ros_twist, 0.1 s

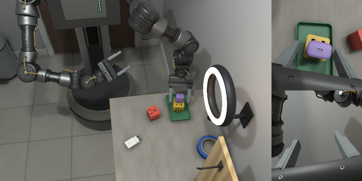R 387 168 952, -18 86 47, 72 44 -53, 72. L 592 413 864, 56 -10 -82, -18 -98 0, 73. Camera 1277 119 1948, -58 7 -82, 12 99 0

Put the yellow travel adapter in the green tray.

right_twist: {linear: {x: 0.000, y: 0.000, z: 0.000}, angular: {x: 0.00, y: 0.00, z: 0.00}}
right_gripper: {position: 0.072}
left_twist: {linear: {x: -0.058, y: 0.012, z: 0.169}, angular: {x: 0.00, y: 0.00, z: 0.00}}
left_gripper: {position: 0.072}
